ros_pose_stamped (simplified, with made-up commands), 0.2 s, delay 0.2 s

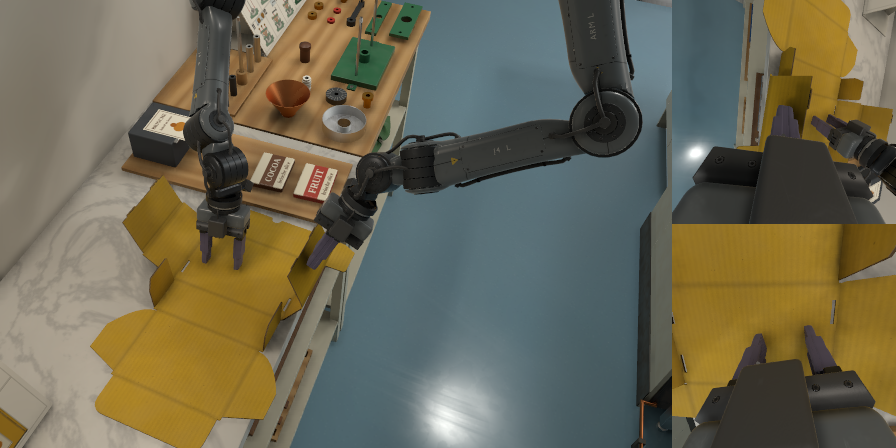R 487 -93 18, 29 12 -95, 39 -92 0, 56. L 448 110 132, 55 -24 -80, 20 -89 41, 0. Base. Camera 1053 523 1078, -56 -35 -75, -57 82 5
right_pose: {position: {x: 0.4871, y: -0.0930, z: 0.0184}, orientation: {x: -0.968, y: -0.196, z: -0.154, w: 0.030}}
right_gripper: {position: 0.0562}
left_pose: {position: {x: 0.4478, y: 0.1097, z: 0.1322}, orientation: {x: 0.935, y: 0.157, z: 0.266, w: 0.173}}
left_gripper: {position: 0.0000}
base: {forward: 0.0000, left: 0.0000, turn_left: 0.000}

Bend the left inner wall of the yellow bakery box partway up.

right_pose: {position: {x: 0.4832, y: -0.0920, z: 0.0094}, orientation: {x: -0.968, y: -0.196, z: -0.153, w: 0.029}}
right_gripper: {position: 0.0564}
left_pose: {position: {x: 0.4309, y: 0.1805, z: 0.1575}, orientation: {x: 0.949, y: 0.141, z: 0.261, w: 0.106}}
left_gripper: {position: 0.0004}
base: {forward: -0.0001, left: 0.0000, turn_left: 0.000}
